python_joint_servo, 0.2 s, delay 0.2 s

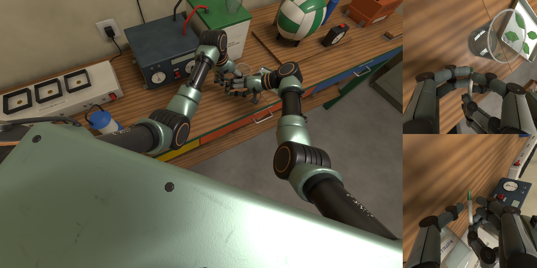R joints 39 -12 50 42 -85 -101, 600 56 63, -2 78 -63, -25 61 75, 21, tips 0 -19 145, 12 19 146, -12 19 146. L joints 36 -12 68 7 -89 105, 646 71 64, 22 -31 -92, 11 -93 34, 2, tips 0 12 129, 12 -8 130, -12 -8 130. Torso joints 721. Camera 112 20 660, 39 13 -91, 32 -95 0
right.servo_j([0.679, -0.205, 0.871, 0.727, -1.484, -1.755])
right.gripper.move(0.021)
right.move_thumb(0.000, -0.019, 0.145)
right.move_index(0.012, 0.019, 0.146)
right.move_middle(-0.012, 0.019, 0.146)
left.servo_j([0.625, -0.203, 1.188, 0.126, -1.554, 1.829])
left.gripper.move(0.002)
left.move_thumb(0.000, 0.012, 0.129)
left.move_index(0.012, -0.008, 0.130)
left.move_middle(-0.012, -0.008, 0.130)
torso.move(0.721)

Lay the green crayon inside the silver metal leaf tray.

right.gripper.move(0.007)
right.move_thumb(0.000, -0.012, 0.145)
right.move_index(0.012, 0.012, 0.146)
right.move_middle(-0.012, 0.012, 0.146)
left.gripper.move(0.000)
left.move_thumb(0.000, 0.008, 0.127)
left.move_index(0.012, -0.005, 0.129)
left.move_middle(-0.012, -0.005, 0.129)
